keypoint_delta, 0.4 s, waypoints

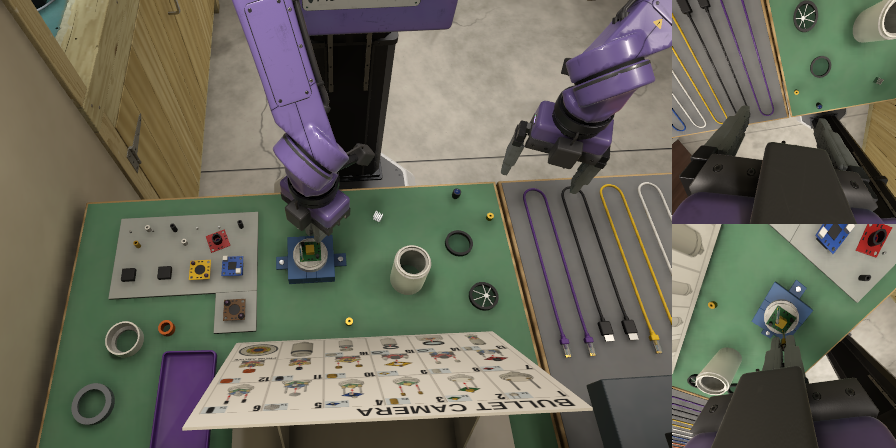R -31 701 357, 0 100 0, -75 0 66, 8. L 314 622 413, 0 100 0, -94 0 33, 94. Base. Camera 796, 0 89 46, 100 0 0

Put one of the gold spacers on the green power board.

R500512500497499503504499497 L500500500 B500500500
